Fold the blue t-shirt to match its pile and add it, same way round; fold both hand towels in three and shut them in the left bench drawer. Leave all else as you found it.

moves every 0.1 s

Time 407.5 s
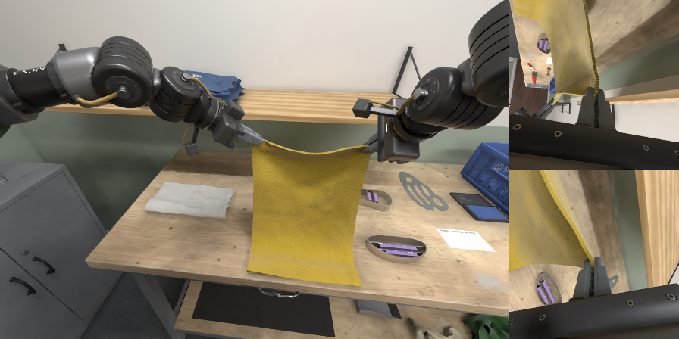C534 R565560360501572570511431571003e615495279 L502559367572559536470480593003e395522316 E506534

R503522521504500500500 L502523521502497499500
R503522521503500500500 L502523521502497499500e505514508
R503523522503500500500 L502523521502497499500e505514508
R503522522503500500500 L503522522503497499500e506515508
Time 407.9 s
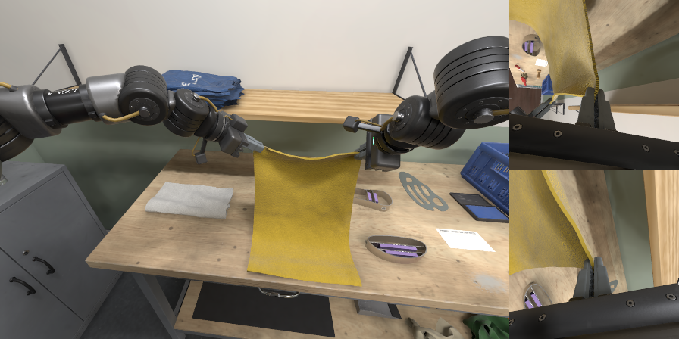C534 R567570369501569573511428568003e615502287 L504569376572557540466478591003e397528320 E506534

R503523521503500500500 L502523522503498499500e506517508
R503522521503500500500 L502523521503498499500
R503522522504500500500e498517515 L503522521503498499500
R502522521504500500500 L503523521503498499500
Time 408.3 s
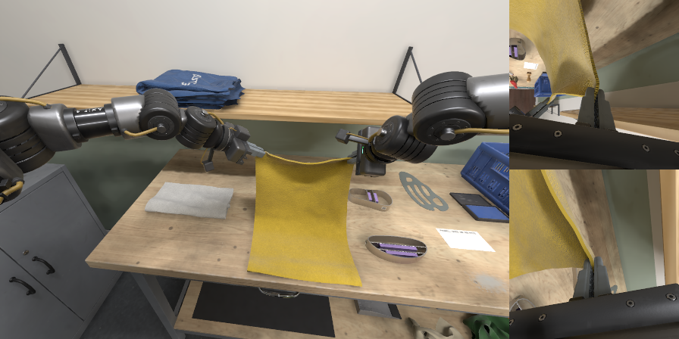C534 R568580378501566575511425565003e615509293 L505578385571554544463475590003e400535323 E506534

R503523521503500500500 L502523522503498500500
R503523521503500500500 L502523522503497500500
R503522522503499500500 L503522522
R503522522503499500500 L503523521503498499500
